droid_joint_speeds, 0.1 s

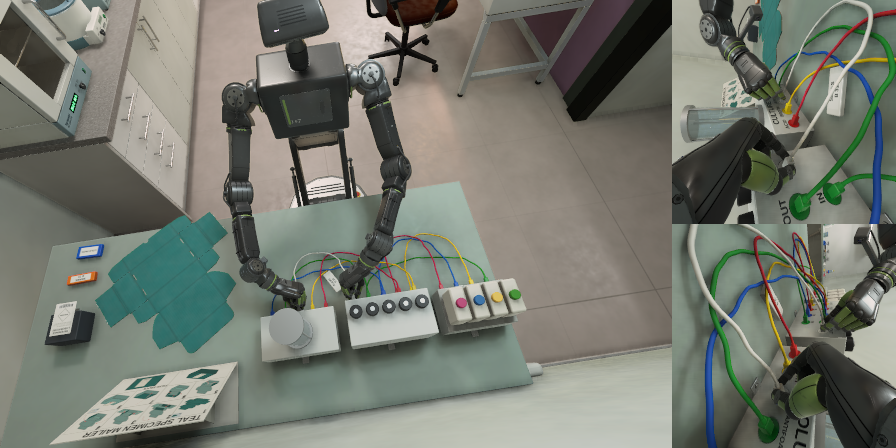R joints 48 15 -26 49 72 -55 -114, 685 -144 54, 66 6 -75, -8 100 0, 0, tips 17 36 124, 16 57 124, 7 45 62, -10 43 56, -22 42 51. L joints 53 12 -40 58 62 -51 -87, 688 53 108, 66 1 -75, 1 100 2, 0, tips 16 -37 123, 16 -59 124, 7 -45 63, -10 -43 56, -22 -42 51. Torso joints 461. Base. Camera 910 41 1175, -42 -1 -91, 14 99 -7

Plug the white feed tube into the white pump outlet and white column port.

[0.00, 0.00, 0.00, 0.00, 0.00, 0.00, 0.00, 1.00, -0.010, -0.122, 0.046, -0.020, 0.109, 0.046, 0.000, 0.000, 0.000, 0.000, 0.000, 0.000, 0.000, 0.000, 0.000, 0.00, 0.00, 0.00, 0.00, 0.00, 0.00, 0.00, 1.00, -0.015, 0.115, 0.045, -0.020, -0.116, 0.046, 0.000, 0.000, 0.000, 0.000, 0.000, 0.000, 0.000, 0.000, 0.000, 0.000, 0.000, 0.000, 0.00]
